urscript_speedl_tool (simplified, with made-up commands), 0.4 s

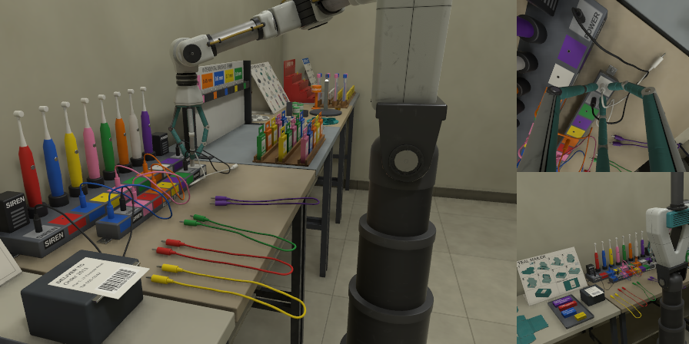R -203 317 1152, 0 100 0, 96 0 -29, 23, tips 0 -18 200, 16 9 200, -15 8 199. Base. Camera 391, 0 31 95, 100 1 0

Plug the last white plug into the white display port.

speedl(in_tool([0.001, 0.001, -0.062, 0.00, 0.03, 0.08]), a=5)
rq_move(222)
set_thumb([0.000, 0.000, 0.000])
set_index([-0.003, -0.001, 0.001])
set_middle([0.000, 0.000, 0.000])
set_base([0.000, 0.000, 0.000])
